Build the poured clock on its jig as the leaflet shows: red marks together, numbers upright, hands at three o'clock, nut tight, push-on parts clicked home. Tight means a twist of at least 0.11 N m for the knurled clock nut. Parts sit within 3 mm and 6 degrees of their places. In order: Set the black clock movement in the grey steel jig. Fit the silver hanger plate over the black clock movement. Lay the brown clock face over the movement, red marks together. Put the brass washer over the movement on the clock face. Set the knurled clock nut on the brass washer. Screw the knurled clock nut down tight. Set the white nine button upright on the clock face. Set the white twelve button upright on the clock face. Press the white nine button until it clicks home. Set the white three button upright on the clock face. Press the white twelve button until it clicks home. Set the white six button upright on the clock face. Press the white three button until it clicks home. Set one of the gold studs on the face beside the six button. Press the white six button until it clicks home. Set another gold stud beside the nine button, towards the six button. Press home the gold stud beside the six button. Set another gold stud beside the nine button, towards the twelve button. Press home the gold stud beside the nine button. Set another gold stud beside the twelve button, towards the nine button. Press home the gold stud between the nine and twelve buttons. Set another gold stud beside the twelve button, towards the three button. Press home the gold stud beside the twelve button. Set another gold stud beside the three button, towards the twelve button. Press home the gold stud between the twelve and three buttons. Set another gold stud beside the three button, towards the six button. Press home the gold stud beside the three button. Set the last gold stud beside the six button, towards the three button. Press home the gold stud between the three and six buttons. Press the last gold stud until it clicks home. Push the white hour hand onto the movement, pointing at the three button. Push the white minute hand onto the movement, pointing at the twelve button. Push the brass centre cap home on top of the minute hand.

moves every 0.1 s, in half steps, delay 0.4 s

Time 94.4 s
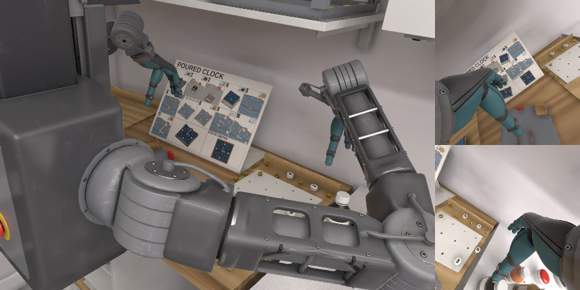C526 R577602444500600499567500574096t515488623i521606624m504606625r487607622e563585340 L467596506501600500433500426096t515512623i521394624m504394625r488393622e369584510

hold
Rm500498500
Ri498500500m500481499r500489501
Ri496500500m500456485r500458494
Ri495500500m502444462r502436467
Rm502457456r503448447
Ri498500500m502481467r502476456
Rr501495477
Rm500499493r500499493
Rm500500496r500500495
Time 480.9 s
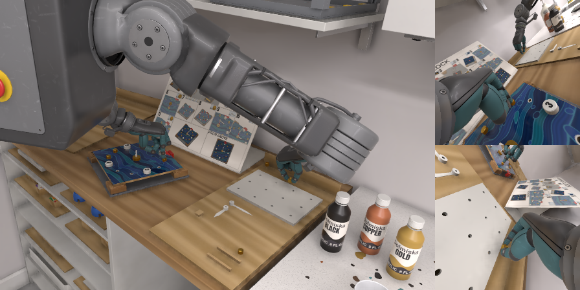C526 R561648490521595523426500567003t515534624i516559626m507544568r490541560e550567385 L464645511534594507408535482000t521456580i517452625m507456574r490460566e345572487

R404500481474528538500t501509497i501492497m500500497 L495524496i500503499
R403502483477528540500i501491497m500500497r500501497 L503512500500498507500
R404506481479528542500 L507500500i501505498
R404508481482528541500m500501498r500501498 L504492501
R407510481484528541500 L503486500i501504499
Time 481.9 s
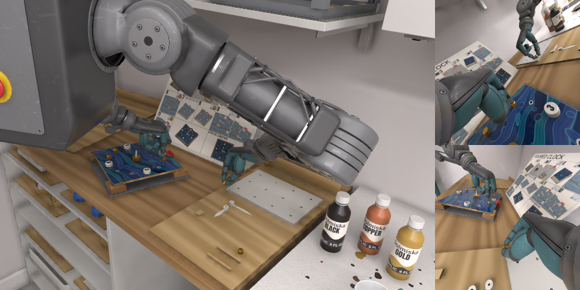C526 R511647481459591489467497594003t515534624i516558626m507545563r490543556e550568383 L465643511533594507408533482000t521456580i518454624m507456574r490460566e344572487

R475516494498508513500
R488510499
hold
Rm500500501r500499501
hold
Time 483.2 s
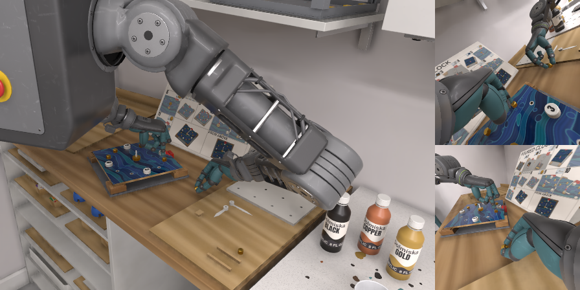C526 R494651478436576493484495599003t515534624i516559626m507544568r490541560e544576379 L464643511532594507407533482000t521456580i518453624m507456574r490460566e344572487

R500504500
hold
hold
hold
hold
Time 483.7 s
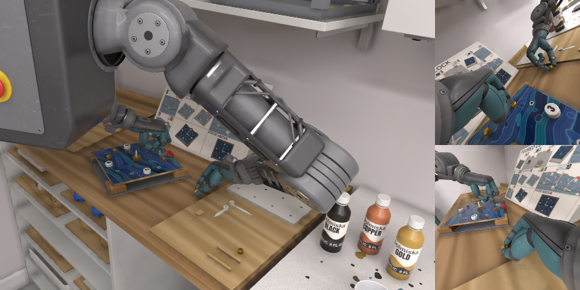C526 R494654478436576493484495599003t515534624i516559626m507544568r490541560e542578379 L464643511532594507407533482000t521456580i518453624m507456574r490460566e344572487

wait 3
R500502500t500502499i500497499
Rt501500500i500499500
Rt500498500i500502500
R500498500t500496500i500505500
R500492500501500496500t499492500i499510499m500500502r500500502
R498484499502500491500i499508500r500499504
R497480498502500484500t500496500i499505500m500500502r500499504
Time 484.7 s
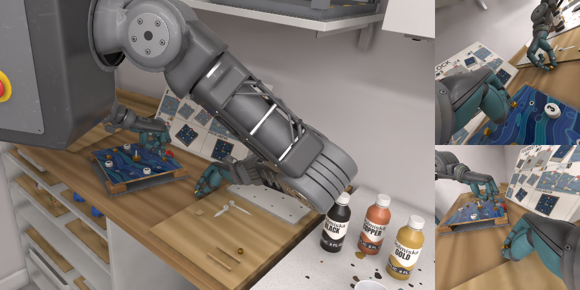C526 R494654478436576493484495599004t516533624i516559626m507544568r490541560e542578379 L464643511532594507407533482000t521456580i518453624m507456574r490460566e344572487

R494482498503500480500m499500502r500499503
R494484498502500477500m499500502r500500502
R493486500504502478500m500500502
R494490498504502478500m500500502r500500501
R494492498504500478500m500500502
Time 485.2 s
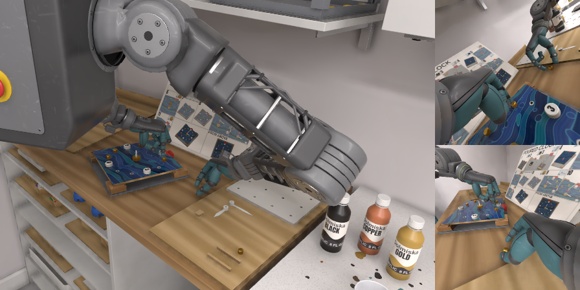C526 R494651477442581494484496599016t515526624i515568626m507544570r490540564e545574379 L464643511532594507407533482000t521456580i518453624m507456574r490460566e344572487

R494494498504500478500i500499500m500500502
R494494498502502477500
R492496497502502474500m500500501
R491494498503502470500
R491494498506500465500
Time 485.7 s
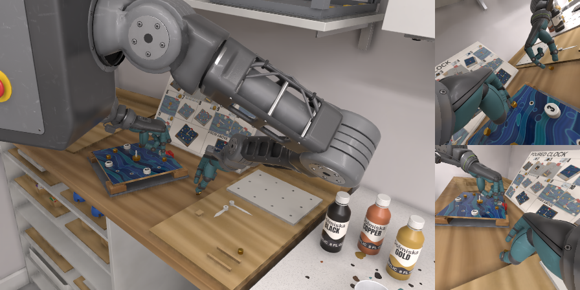C526 R493649477459591497483496599016t515525624i515568626m506544573r490540566e550567381 L464643511532594507407533482000t521456580i518453624m507456574r490460566e344572487

R490494497507500460500
R488496496506502455500
R485496496507504450500
R484498498507502448500
R487500498508502446500
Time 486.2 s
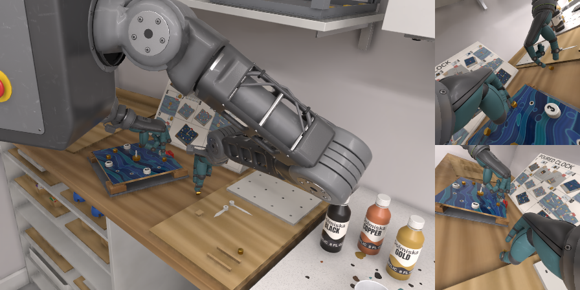C526 R492648476484599500483497599016t515525624i515568626m506544574r490540566e546572377 L464643511532594507407533482000t521456580i518453624m507456574r490460566e344572487

R487500498508502446500
R485502496507502448500
R487502498507502448500
R488504499506502449500e453540520
R490506497505502456500
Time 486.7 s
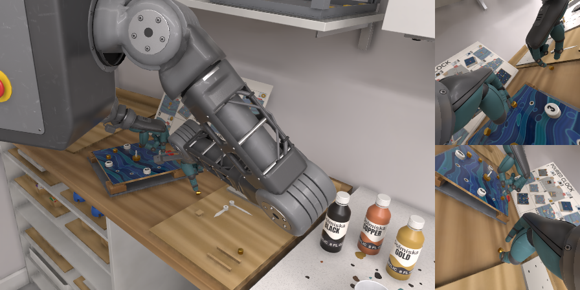C526 R490647476528596506485498599016t515525624i515568626m506544574r490540566e534586375 L464643511532594507407533482000t521456580i518453624m507456574r490460566e344572487

R491506498505502464500
R494506498503500472500
R496506499502500481500
R498504499500500490500
hold
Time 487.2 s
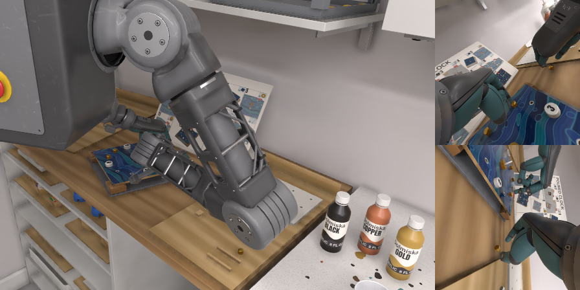C526 R488647475565576510486499599016t515525624i515568626m506544574r490540566e521597379 L464643511532594507407533482000t521456580i518453624m507456574r490460566e344572487

R500500500
hold
hold
hold
hold
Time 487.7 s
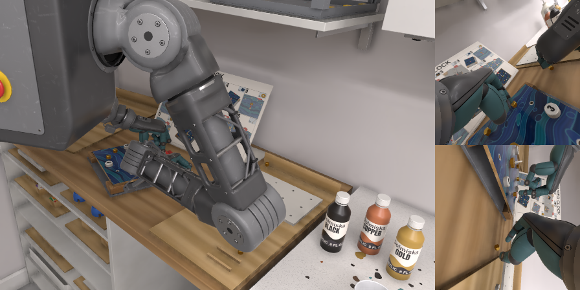C526 R488648475573567510486500599016t515525624i515568626m506544574r490540566e517600380 L464643511532594507407533482000t521456580i518453624m507456574r490460566e344572487

R505508504500502500500
R507516508
R511522508500502500500
R512524507502502501500
R512520504
R508514503
R504508501
hold
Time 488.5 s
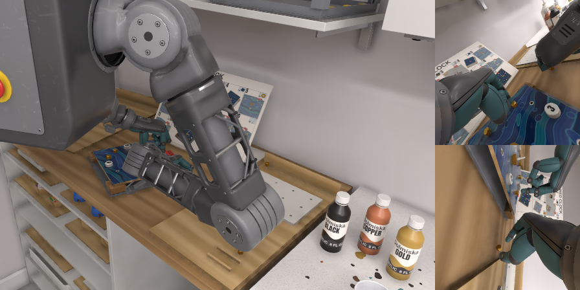C526 R489650476574567509487500599016t515525624i515568626m506544574r490540566e516600381 L464643511532594507407533482000t521456580i518453624m507456574r490460566e344572487

hold
hold
hold
hold
hold
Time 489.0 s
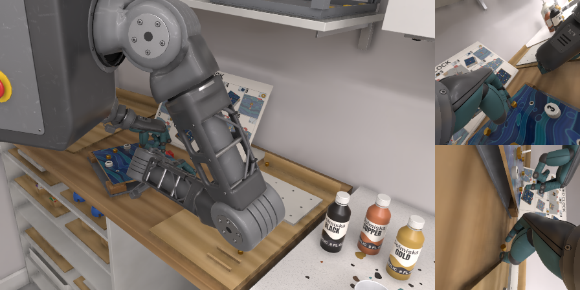C526 R491654477573567509488500599016t515525624i515568626m506544574r490540566e517600381 L464643511532594507407533482000t521456580i518453624m507456574r490460566e344572487

R500502500t500505500i500494500
R500504500498500499500
R500504500i500494500
Rt500504500i501494500
Rt500504500i501494500
Ri501494500
Rt500504500i501493500
Rt500502499i500496498
Rt501507498i501492497m500500498r500501498
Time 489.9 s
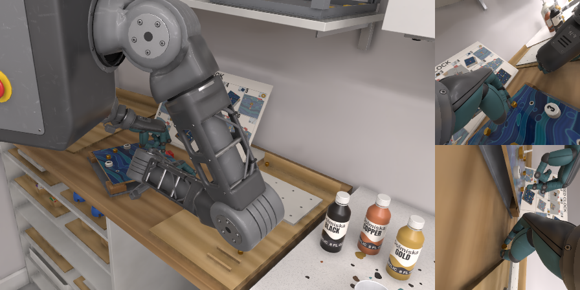C526 R491654477574567509488500599006t515531624i516560626m506544574r490540566e516600381 L464643511532594507407533482000t521456580i518453624m507456574r490460566e344572487

Rt501509497i501491496m500500497r500500497
Rt501511497
Rm500500497r500500497
Rm500500497r500500497
Rt501509498m500500497
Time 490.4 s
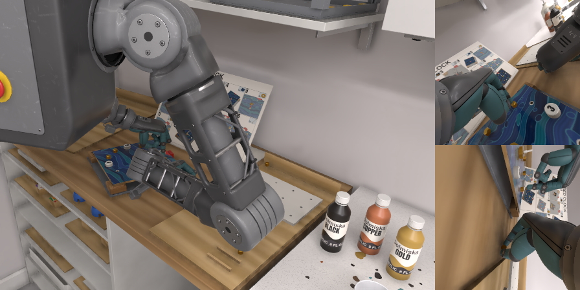C526 R491654477574567509488500599003t515532624i516556626m506544573r490540565e516600381 L464643511532594507407533482000t521456580i518453624m507456574r490460566e344572487

Rm500500497r500501497
hold
R500498500m500500497r500501497 L500498500
R500488500 L496482502499500502500
R499476502500500503500 L488466506498500506500
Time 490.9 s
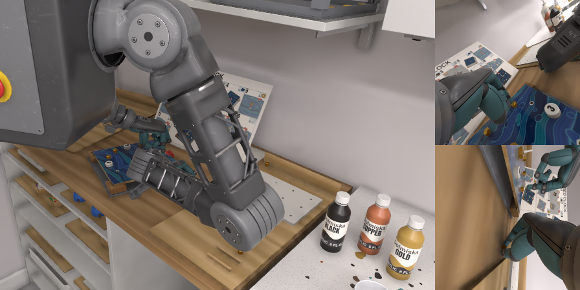C526 R491654477574567509488500599002t515533624i516556626m506544568r490540560e516600381 L464643511532594507407533482000t521456580i518453624m507456574r490460566e344572487

R492462507500502513500m500500497r500501498 L471456516498500513500
R488456513498506523500 L452456524496502522500
R481456518496508535500e504498511 L437464530494502528500e480418533
R476462525496510545500 L432474534493502530500e482422527
R477468528496510549500 L440488527492502527500
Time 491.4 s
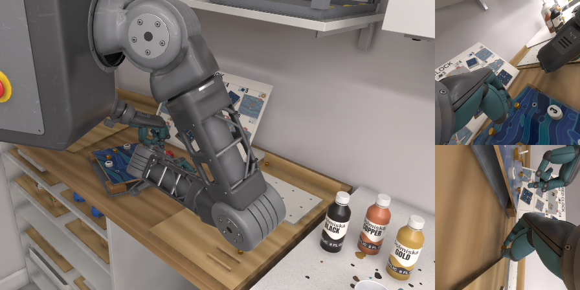C526 R491651477573568509488500599002t515533624i516556626m506544565r490541557e517600381 L463638512530595506407531481000t521456580i518453624m507456574r490460566e343570488

R474476528496510552500 L448494523495502524500
R474480528499512554500 L462500517497502518500
R475486526499512554500 L475502514499500512500
R475490526501512556500 L488504506498500506500
R477494528502510554500
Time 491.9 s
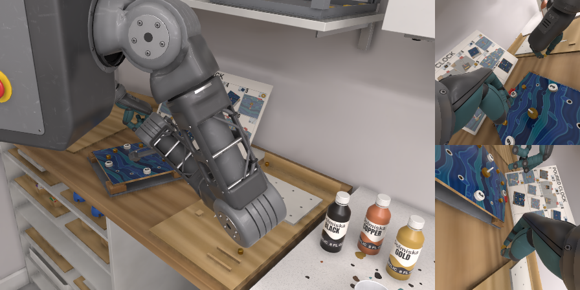C526 R485642482545589502496500600002t515533624i516556626m507544563r490542556e518600383 L447632519508600502402508482000t521456580i518453624m507456574r490460566e338553495

R477498528502512554500
R476500525505512554500
R475504524505512554500
R475506524506510552500
R475508526507510550500
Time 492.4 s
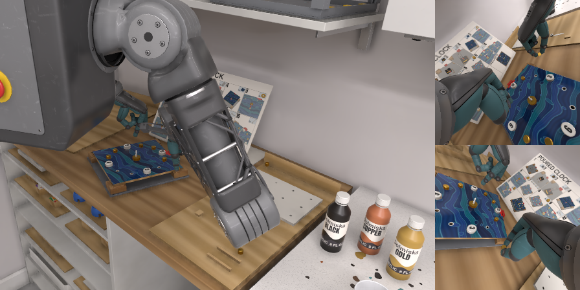C526 R477640489498600500506500600002t515533624i516556626m507544563r490542556e515601383 L442632522500600500402500482000t521456580i518453624m507456574r490460566e337550495

R478510523508510549500
R481514518508510543500
R484514515506508535500
R487516510505506524500
R492516507504504515500
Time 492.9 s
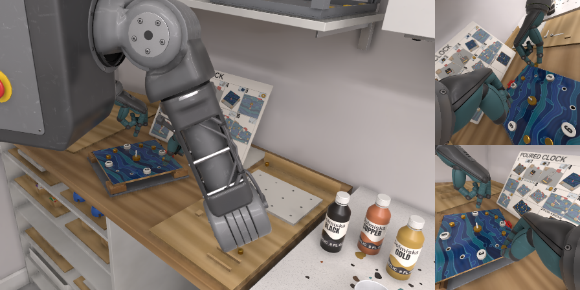C526 R468640496454588507516500599002t515533624i516556626m507544563r490542556e512603381 L442632522500600500402500482000t521456580i518453624m507456574r490460566e337551495

hold
R499504502t502510497m500501500r500501500
hold
hold
hold
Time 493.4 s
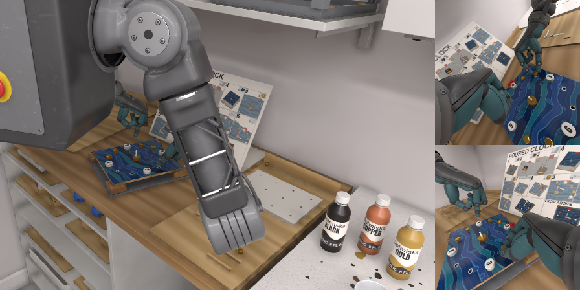C526 R464644500435574514521500598002t515533624i516556626m507544563r490542556e510604380 L442632522500600500402500482000t521456580i518453624m507456574r490460566e337551495

hold
hold
R502502501494500505500
R503504502488500509500
R505504504487500508500
R503504502491500506500
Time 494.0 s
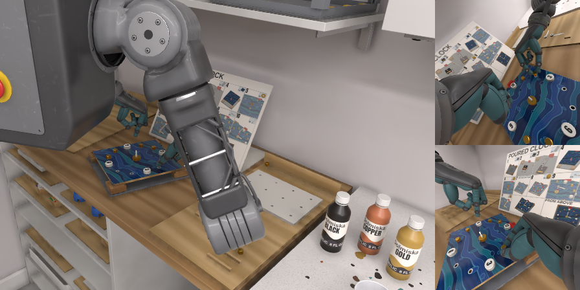C526 R464644500435574514521500598002t515534624i516556626m507545563r490543555e510604380 L442632522500600500402500482000t521456580i518453624m507456574r490460566e337551495

R502506501495500504500
R500508500
R498506499
R499504502
hold
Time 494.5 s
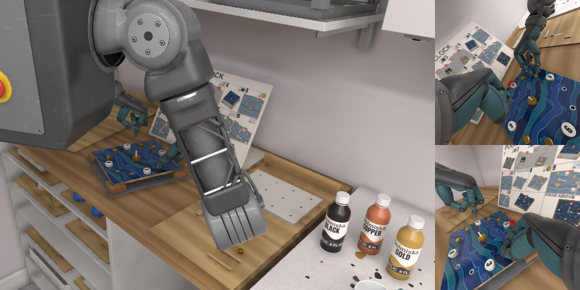C526 R465645500431571508521509597002t515534624i516556626m507545563r490543556e511604383 L442632522500600500402500482000t521456580i518453624m507456574r490460566e337551495

R500502500
hold
hold
hold
hold
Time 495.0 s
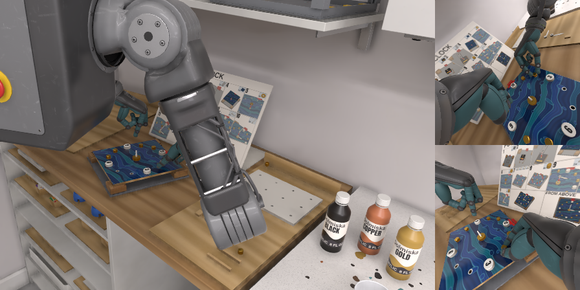C526 R465646500430571508521509597002t515534624i516556626m507545563r490543556e511604384 L442632522500600500402500482000t521456580i518453624m507456574r490460566e337551495

hold
Rt501505499i501496499 L508496489502500494500
Rt501500500i500499500 L521494476503500490500
Rt500498500i500502500 L537496458503498482500
R503498500t500496500i499504500 L550500447505498476500
R508488499500498497500t500492500i499510499m500500502r500499502 L559512434506498472500
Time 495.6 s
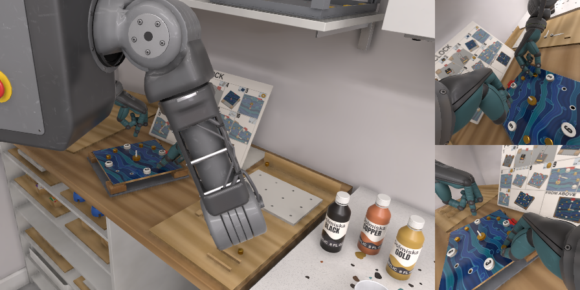C526 R465646500430571508521509597002t515534624i516556626m507545563r490543556e511604383 L442632522500600500402500482000t521456580i518453624m507456574r490460566e337551495

R521478498499496494500t500494500m500498506r500499505 L563524430506498469500
R542472497500490490500t500498500i500506500m500499504r500499506 L556540439506498472500
R565474494501486486500m500499507r500499505 L541548456506500479500
R588476493502482481500r500499505 L524546475504500488500
R602478494504478478500i500499500m500500505r500499504 L510536490502500494500
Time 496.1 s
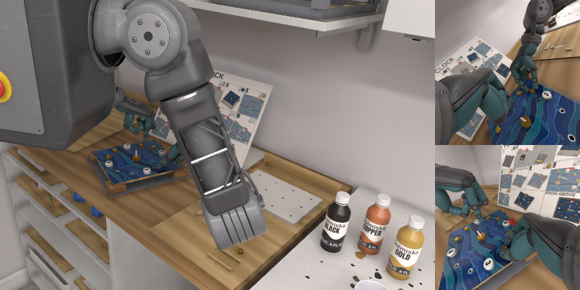C526 R465645500431572508521510597009t515529625i515561626m507545563r490543556e511603383 L452632511517599504403517481000t521456580i518453624m507456574r490460566e337558492

R609482494504474475500r500499503 L503522500
R610486497505472474500m500500502r500499502
R612488501507470470500
R610492503508470469500
R611494505511468468500
